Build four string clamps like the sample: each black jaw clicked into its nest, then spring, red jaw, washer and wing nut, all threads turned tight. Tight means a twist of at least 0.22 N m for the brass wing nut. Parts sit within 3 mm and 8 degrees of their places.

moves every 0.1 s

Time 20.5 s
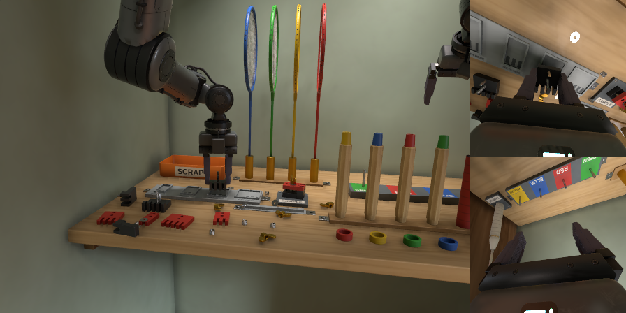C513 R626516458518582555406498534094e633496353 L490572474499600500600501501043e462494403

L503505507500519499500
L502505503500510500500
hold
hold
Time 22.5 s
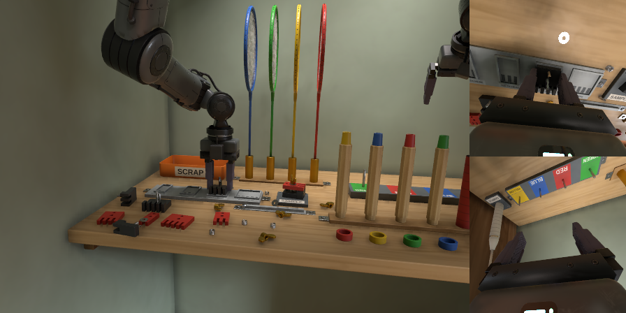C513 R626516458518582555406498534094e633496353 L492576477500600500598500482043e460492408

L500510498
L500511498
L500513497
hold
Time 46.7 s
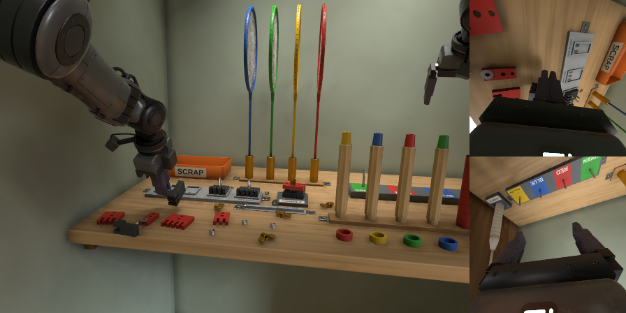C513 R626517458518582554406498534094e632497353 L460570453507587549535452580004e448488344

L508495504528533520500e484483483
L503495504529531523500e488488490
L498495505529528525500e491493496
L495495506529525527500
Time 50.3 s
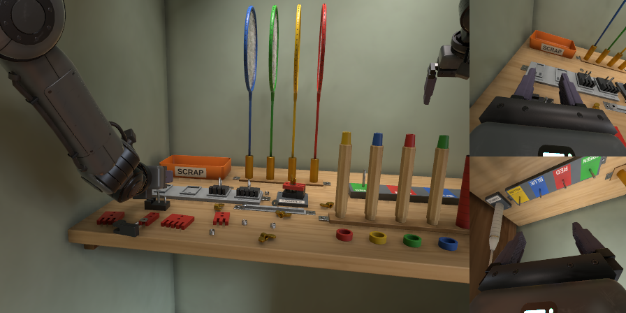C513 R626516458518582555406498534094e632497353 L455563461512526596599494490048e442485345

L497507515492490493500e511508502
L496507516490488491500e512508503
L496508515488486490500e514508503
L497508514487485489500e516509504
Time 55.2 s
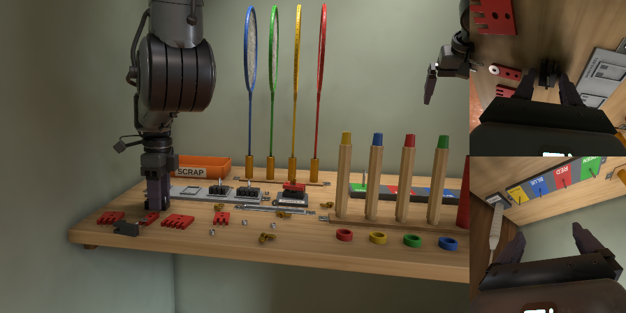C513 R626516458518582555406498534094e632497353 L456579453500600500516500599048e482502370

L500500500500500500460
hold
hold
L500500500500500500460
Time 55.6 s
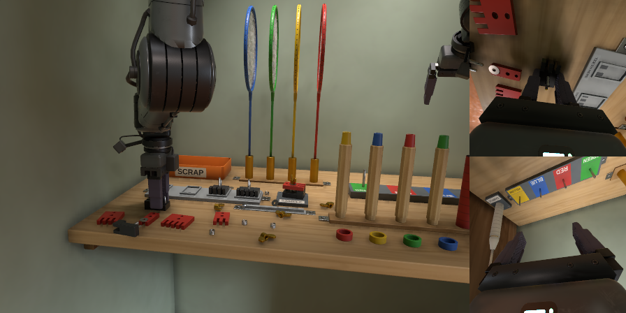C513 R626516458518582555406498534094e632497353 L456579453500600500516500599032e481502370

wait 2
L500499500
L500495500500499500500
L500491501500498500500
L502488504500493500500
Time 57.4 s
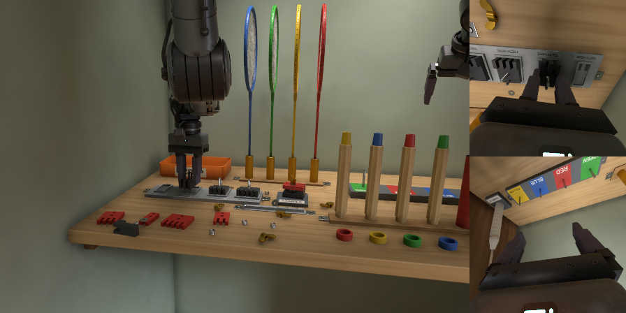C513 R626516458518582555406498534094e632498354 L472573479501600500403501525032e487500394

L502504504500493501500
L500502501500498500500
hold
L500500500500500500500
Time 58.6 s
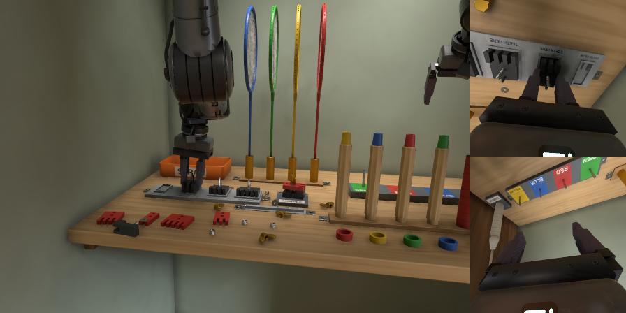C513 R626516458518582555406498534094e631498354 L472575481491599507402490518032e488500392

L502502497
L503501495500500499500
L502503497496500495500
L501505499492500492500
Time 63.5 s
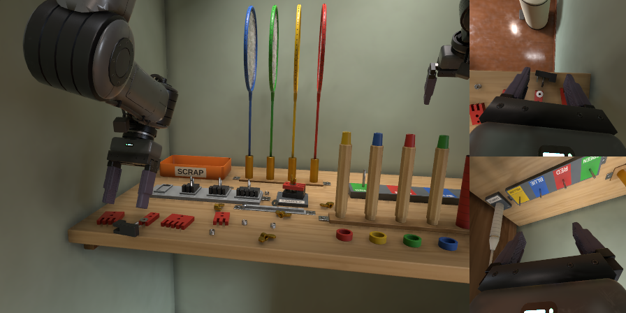C513 R626516458518582554406498534094e631498354 L447566416486590459405500532068e458495354

L501500499499500500500
L500500501
hold
hold
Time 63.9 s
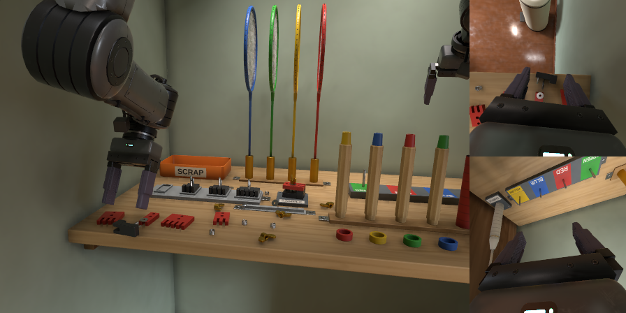C513 R626516458518582555406498534094e631498354 L447566416486590458405500532068e458495354

L500505500500501500500
L500511501
L500517501500502500500
L500521500500502500500
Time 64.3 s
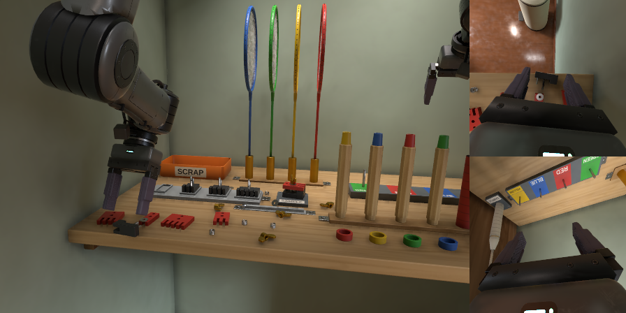C513 R626516458518582555406498534094e631498354 L447570417485590458406500534068e460496355

L500520500500502500500
L500517501
L500512500
L500508499
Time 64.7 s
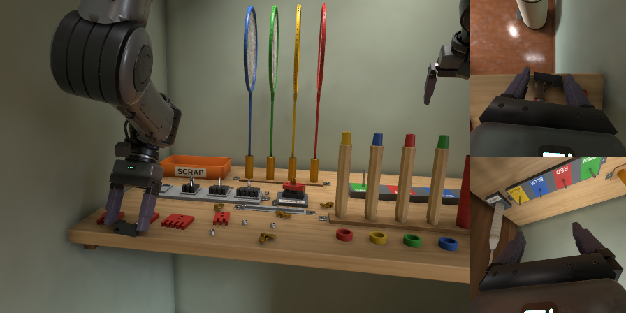C513 R626516458518582555406498534094e631498354 L447578417485590458406500535068e463498357

hold
L500501501500500500460
L500500501500500500460
L500499500500500500460
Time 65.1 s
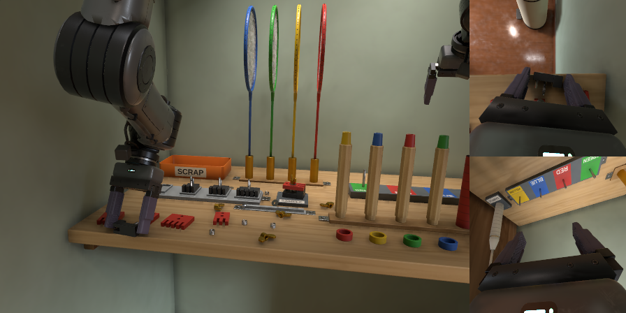C513 R626516458518582555406498534094e631498354 L447579417485590459406500535065e464498358

L500499499500500500460
L500500500500500500460
L500500500500500500490
L500500500500500500490
L500500500500500500490
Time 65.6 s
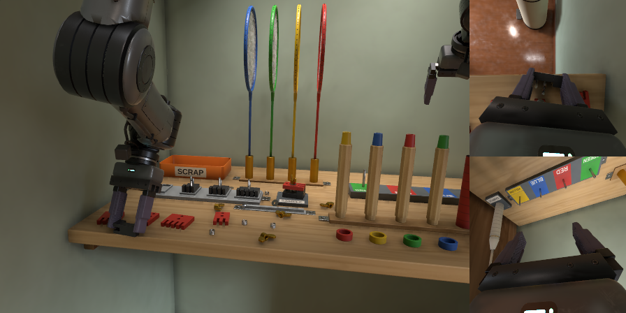C513 R626516458518582555406498534094e631498354 L447579416485590459406500535052e464498357

Le504500496
hold
Le506500495
L500500500
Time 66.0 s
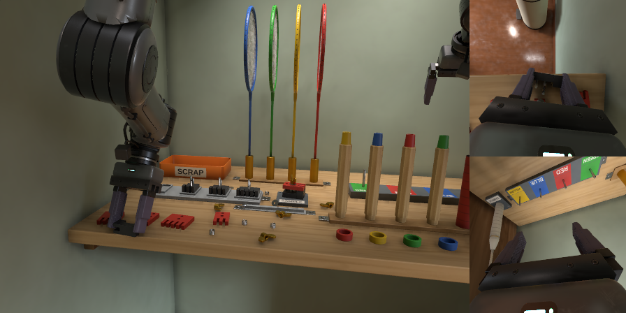C513 R626516458518582555406498534094e631498354 L447579417485590459406500535052e466498356

Le506501497
hold
L500494500
L500488500501500500500
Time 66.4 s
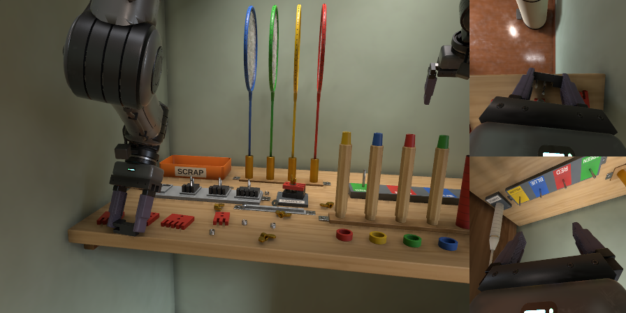C513 R626516458518582554406498534094e630498354 L447578417485590459406500535052e467498355

L501482503504499501500e505498491
L503479508508497501500e508498488
L507484518517494501500
L511493528527491502500
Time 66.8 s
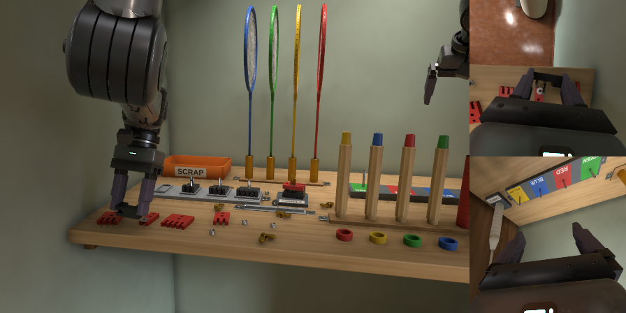C513 R626516458518582555406498534094e630498354 L448570421485595472405494530052e470497349

L515502537535488501500
L517509542541486499500e544494479
L517510544543485497500e547493483
L516508543543486494500e526492485
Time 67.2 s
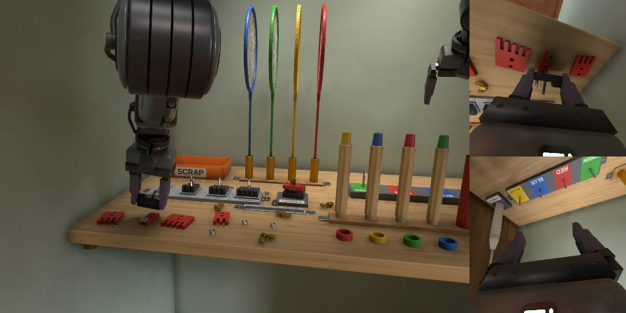C513 R626516458518582555406498534094e631498354 L455573439487596526401485503052e487495341

L514508537537488493500e499494488
L512508529529491492500e495498495
L508508519519495494500
L506507510511498497500
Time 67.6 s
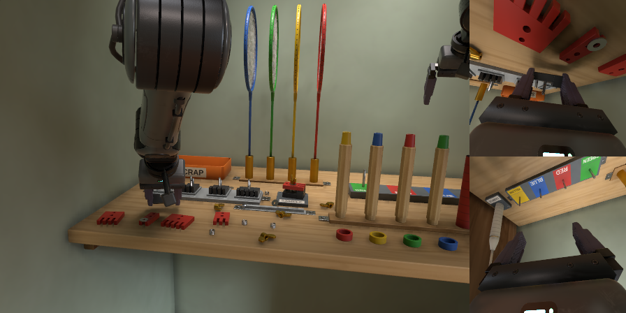C513 R626517458518582554406498534094e631498354 L460576452489577563401499484052e487494339

hold
hold
L499500500500500500500
hold
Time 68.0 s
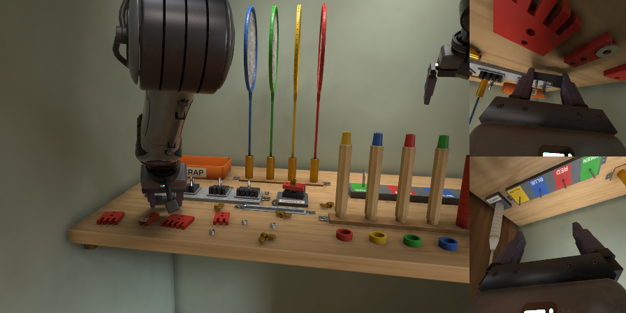C513 R626516458518582555406498534094e631498354 L460577452489574566401500484052e488494339

hold
L500501500
L500502501
L500502501
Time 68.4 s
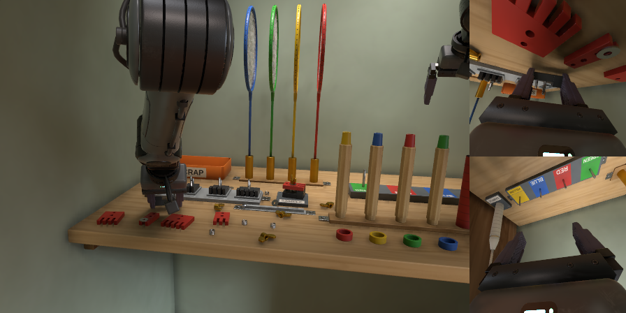C513 R626516458518582555406498534094e631498354 L460577453489575566401500484052e488494339

L500503500
L500504500
L500504500500500500510
L500502500500500500509
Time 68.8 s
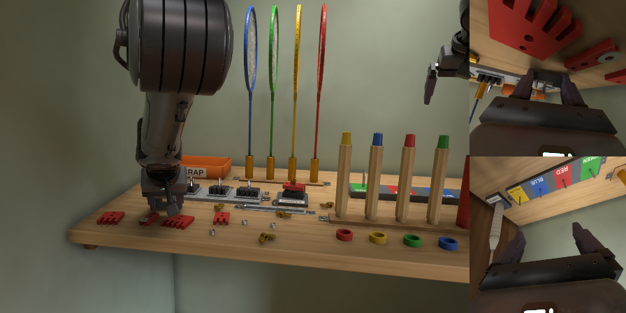C513 R626516458518582555406498534094e631498354 L460579453489574566401500484052e487494340

hold
hold
hold
hold
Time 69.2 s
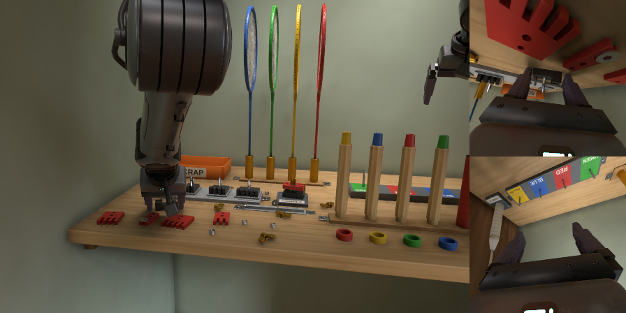C513 R626517458518582555406498534094e631498354 L460579453489574566401500484061e487494340

hold
L501496500
L501491500499500500500
L501485500494500499500
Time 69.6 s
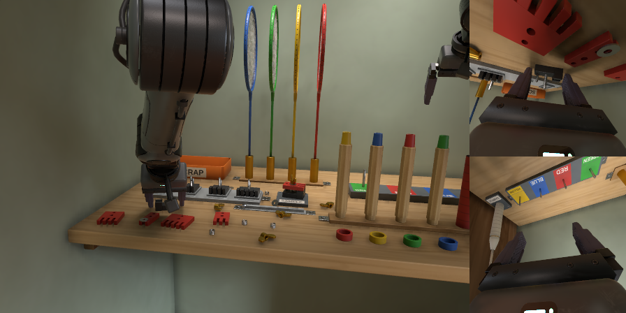C513 R626516458518582554406498534094e631498354 L461576452489576564401500484061e488494339

L500482501488500498507
L499483502478500496500
L500485501470500495500
L500487501467500495500
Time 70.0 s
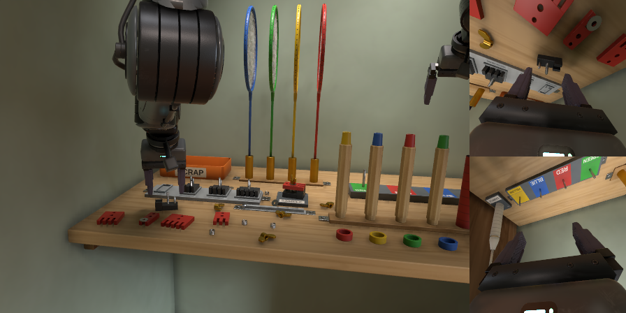C513 R626516458518582555406498534094e631498354 L461569453495594534401500484065e485497346

L500491500468500495500
L500494499475500496500
L500495499483500497500
L500498499491500498500
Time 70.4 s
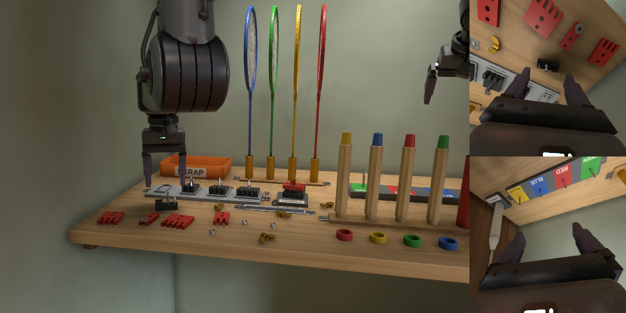C513 R626516458518582555406498534094e631498354 L460566453500600501401500484068e486501365

L500500500
L500500499499500500500
L500500499
hold
L500501501
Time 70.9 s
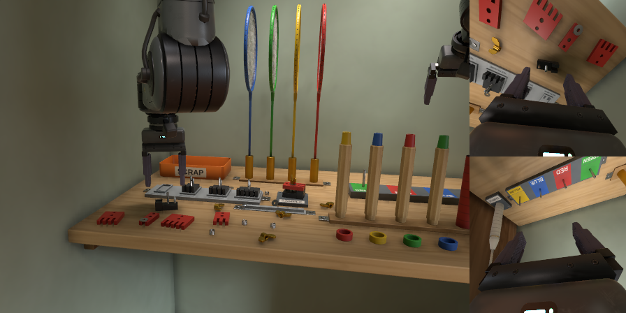C513 R626516458518582555406498534094e631498354 L460566452500600500401500484068e486502367

L500505500
L501510499
L501516498500499500500
L500521498
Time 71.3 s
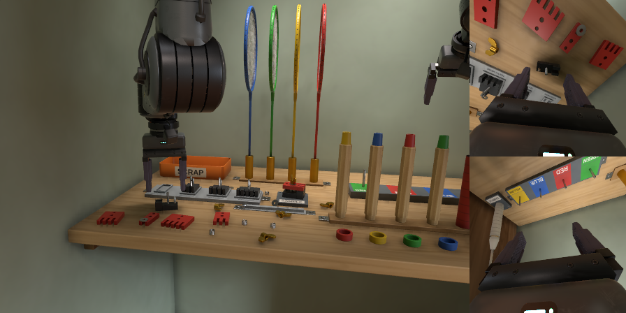C513 R626516458518582555406498534094e631498354 L461570452500600500401500483068e484502367

L500521499
L500517500
L500512500
L500508500
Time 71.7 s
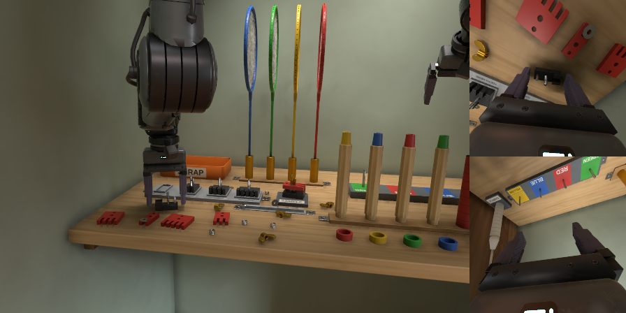C513 R626516458518582555406498534094e631498354 L461578452500600500401500483068e482502367

L500504500
L500501500500500500460
L500500500500500500460
L500500500500500500460
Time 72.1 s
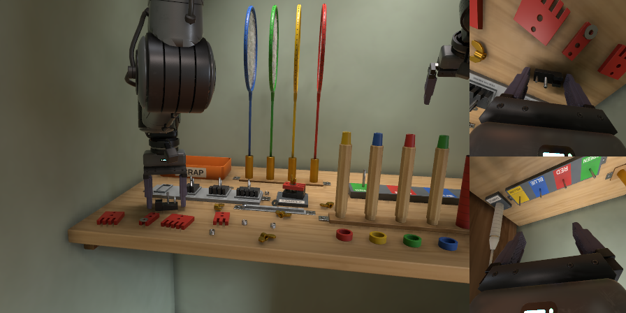C513 R626516458518582555406498534094e631498354 L461579452500600500401500483068e482502367

hold
L500500500500500500460
L500500500500500500490
L500500500500500500490
L500496500500500500490
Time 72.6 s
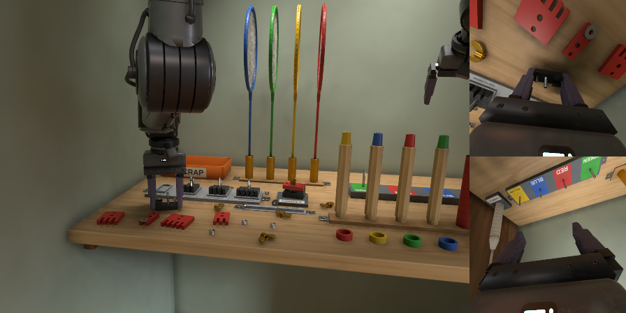C513 R626516458518582555406498534094e631498354 L461579452500600500401500483052e482502367

L499491501500499500500
L498487506500493500500
L497486512500486500500
L496488520500478500500
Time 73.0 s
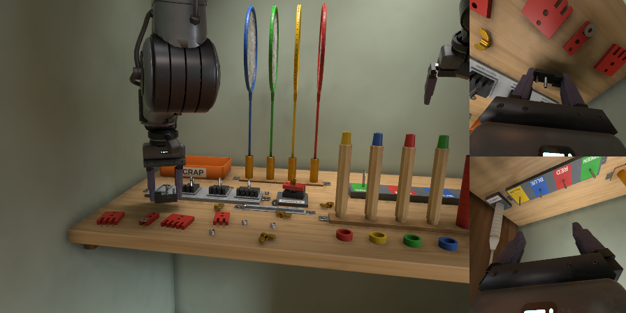C513 R626516458518582555406498534094e631498354 L460574454500600500404500472052e483502369

L494490527500470500500
L492494532500464501500
L491498535500460501500
L491500535500460500500
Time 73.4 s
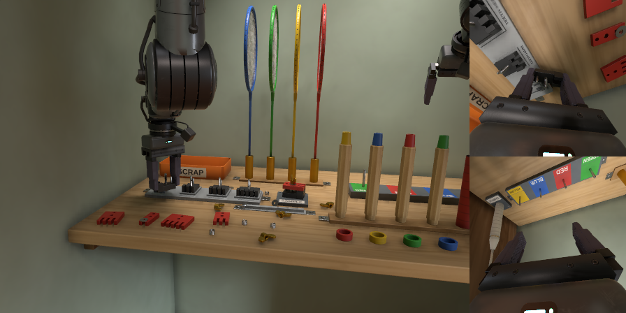C513 R626516458518582555406498534094e631498354 L457572468500600500432500427052e481502382

L491501533501462500500
L493502527501468500500
L495504520500476501500
L497505513500485501500
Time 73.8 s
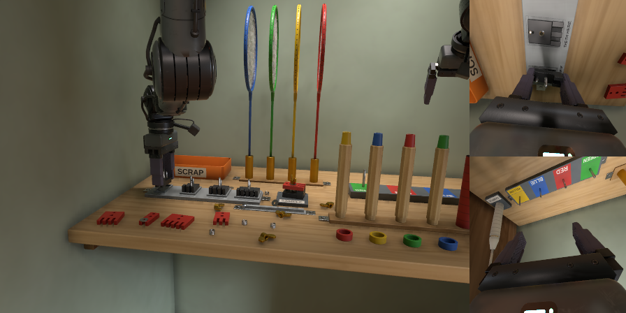C513 R626516458518582555406498534094e631498354 L453573480500600500475500403052e480500396

L498504507500493500500
L499502502500497500500
hold
hold
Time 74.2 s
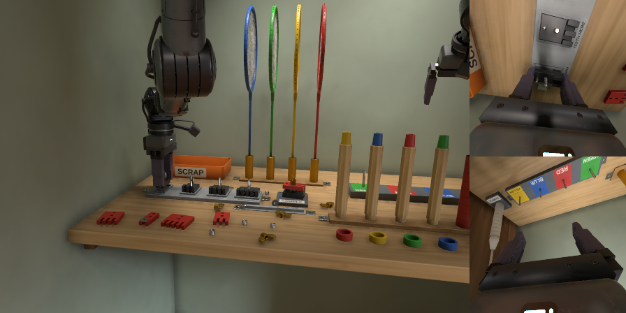C513 R626516458518582555406498534094e631498354 L453574482500600500482500402052e480499399

L499501501505501506500
L499501502508501511500
L501502499506500508500
L500502500
